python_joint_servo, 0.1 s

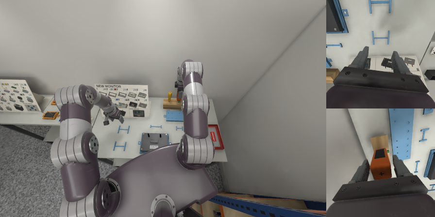R joints 26 69 -1 67 -2 47 -87, 530 -419 187, -3 -1 -100, -89 46 2, 66. L joints -10 58 4 90 0 28 -28, 505 106 170, 0 0 -100, 62 79 0, 66. Torso joints 888. Base. Camera 9 -31 931, 50 -23 -84, -41 -91 0
right.servo_j([0.446, 1.198, -0.020, 1.169, -0.029, 0.816, -1.519])
right.gripper.move(0.066)
left.servo_j([-0.181, 1.018, 0.070, 1.565, 0.004, 0.487, -0.490])
left.gripper.move(0.066)
torso.move(0.888)
base.move(0.000, 0.000, 0.000)

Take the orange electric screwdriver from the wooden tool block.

right.servo_j([0.445, 1.204, -0.013, 1.170, -0.029, 0.798, -1.517])
